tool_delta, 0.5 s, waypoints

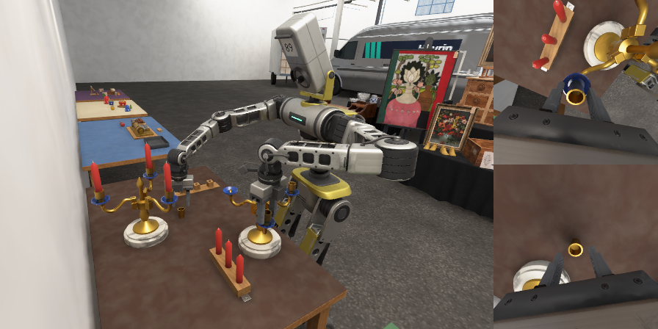R -257 590 965, 0 100 0, 99 0 14, 48. L 75 446 673, 0 100 3, 68 -2 74, 43. Base. Camera 1418, 1 38 92, 100 -4 0

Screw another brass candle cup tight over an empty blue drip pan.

R500500500 L500500500500500496474
